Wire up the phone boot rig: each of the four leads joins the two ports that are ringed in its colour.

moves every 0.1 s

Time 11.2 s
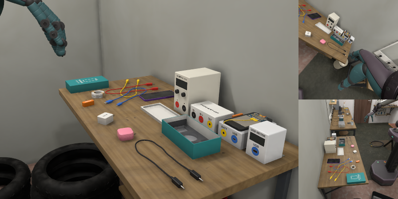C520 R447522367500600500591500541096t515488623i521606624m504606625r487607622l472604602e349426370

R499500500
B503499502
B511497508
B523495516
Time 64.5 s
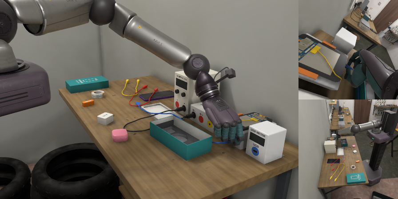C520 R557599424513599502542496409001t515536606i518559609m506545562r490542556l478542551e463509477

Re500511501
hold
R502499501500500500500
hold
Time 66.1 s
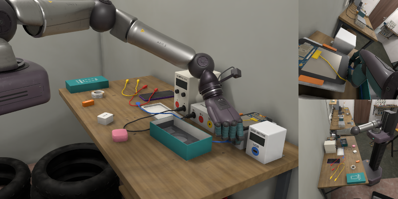C520 R558599425513599501533497406001t513536606i518559609m506545562r490543556l478542551e463515477

hold
R500499500t506517490i505480486
R498500498t502504498i501494497
R497500498t500498500i500501500
R497499498t500496500i500504500
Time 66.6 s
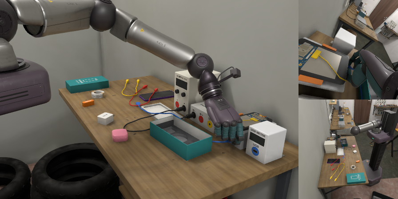C520 R558599425514599501534497406002t514535606i518559609m506545562r490543556l478542551e462514478

R494493497t500494500i499507500m500500501r500500501l500500501
R489485495t502490501i499510499m500499506r500498504l501498504
R484472496t502493501i499506499m500500507r500499503l500499503
R479460499500499500500t503497500m500500506r500498506l501498505
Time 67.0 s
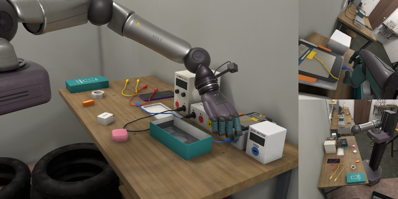C520 R554593424514599501534497406016t515526607i517569608m506544568r490542559l478540554e460510479

R476451507500495500500m500500506
R474448515500490500500i500499500m500499505r500500504l500500503
R470455526500483500500r500500502l500500502
R466465536500477500500r500500502
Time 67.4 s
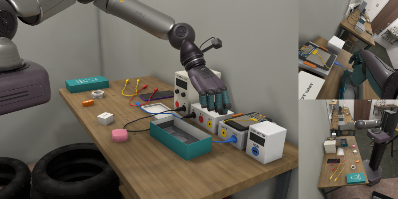C520 R545576430514599504547497412014t517526606i517568608m506543574r490541564l478540558e449493483

R463477545500474501500r500500502l501499502
R462485549500472501500r500500502l501500501e452456500
R462492551500472501500l501500501
R462496552501472501500
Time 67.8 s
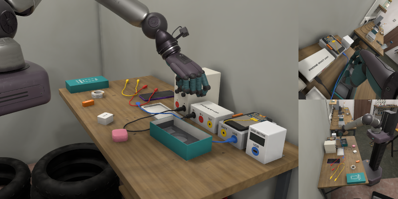C520 R531571447511599507573497432014t517527606i517568608m506543574r490541566l479539559e433477483

R462498552501472501500
R462499552501472501500
R462499552501472500500
R463500553501472500500
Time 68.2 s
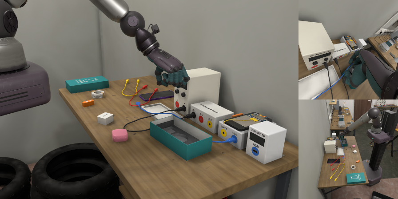C520 R517571466507599511592498460014t517527606i517568608m506543574r490541566l479539559e422463477

R463501553501472501500
R463504552500472501500
R463507552500472501500
R464513550500472501500
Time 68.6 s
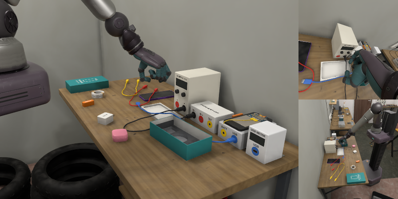C520 R503572484502599512600499494014t517527606i517568608m506543574r490541566l479539559e419454470

R466520547501475501500
R468527543501478501500
R474532534501485501500
R480534525501491500500
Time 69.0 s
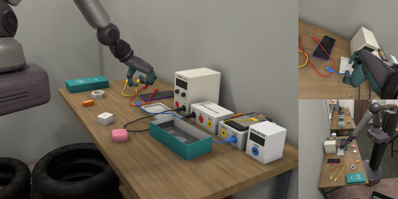C520 R492582499498599512598500518014t517527606i517568608m506543574r490541566l479539559e423455470

R486530516
R490524510
R494514505
hold
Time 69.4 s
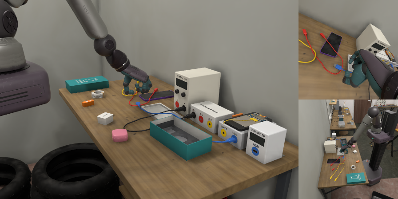C520 R489590503498599513598499520014t517527606i517568608m506543574r490541566l479539559e424461475

hold
hold
R505502502499505500500t501505500i501494499
R509504505499511501500
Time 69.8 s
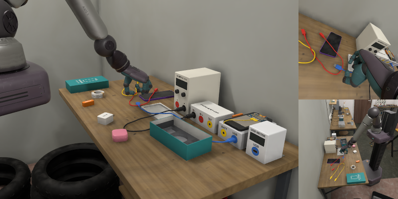C520 R489591503498599512599500517011t517529606i518565608m506543574r490541566l479539559e423462476

R511506508498516501500
R511506509499519500500i500498500
R511505510499521500500
R511505510499522500500t500499500i500498500
